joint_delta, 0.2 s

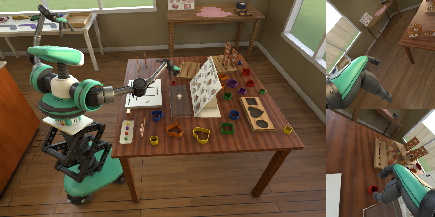R joints 94 44 -66 44 70 -59 6, 736 -438 82, 1 1 -100, 99 -13 0, 47, tips 15 16 124, 24 77 125, 6 78 125, -10 41 66, -22 39 60. L joints 119 62 -46 91 80 -115 23, 472 364 421, 0 0 -100, -100 0 0, 96, tips 15 12 123, 24 -105 124, 6 -106 125, -10 -40 66, -21 -39 59. Torso joints 165. Base. Camera -547 -1054 1033, 64 36 -68, 47 -88 -3

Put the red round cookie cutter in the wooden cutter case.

R490497503488501513490501t500500500i500500500m500500500r500500500l500500500 Lt500500500i499500500m500500500r500500500l500500500 B500500500
